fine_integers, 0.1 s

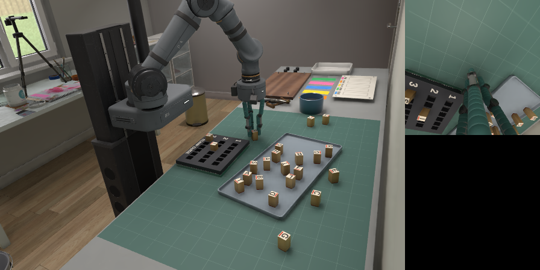R 404 163 29, 0 0 -100, 37 93 0, 24. Base. Camera 791 -808 546, -48 76 -44, 87 48 -11
40380,16280,2902,5882,30826,15,2404,0,0,0

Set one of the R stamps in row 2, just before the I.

40098,15849,3602,6217,30760,16,1356,-1,4,0
